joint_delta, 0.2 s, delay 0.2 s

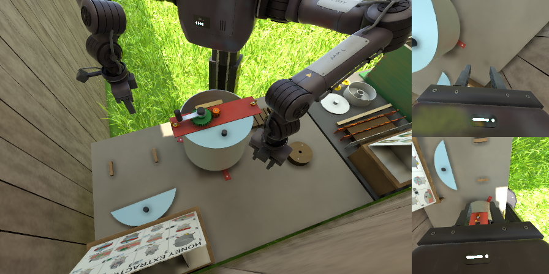R joints 126 33 -122 104 -72 26 -153, 485 -159 414, 0 0 -100, -77 -64 0, 41. L joints 114 55 -123 100 -74 11 113, 488 311 323, 0 0 -100, 34 94 0, 43. Torso joints 813. Base. Camera 823 247 945, -49 -20 -85, -35 94 -1

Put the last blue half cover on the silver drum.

R500500500500500500499500 L500499500500500500501500 B497462576
